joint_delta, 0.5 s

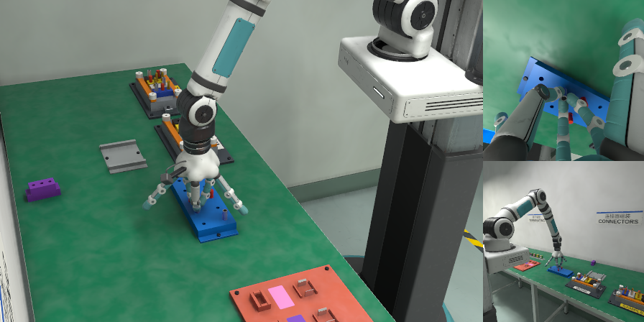R joints -13 52 100 0 29 119, 577 117 50, 0 0 -100, -29 -96 0, 6, tips 0 -10 146, 111 -36 131, 7 10 147, -7 9 146, -108 -35 133. Torso joints 783. Base. Camera 797 1233 884, -23 -81 -53, -97 26 3

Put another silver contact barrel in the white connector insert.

R502469515500516498512t500530477i489504509m483477478r516479481l509503507 B500500500
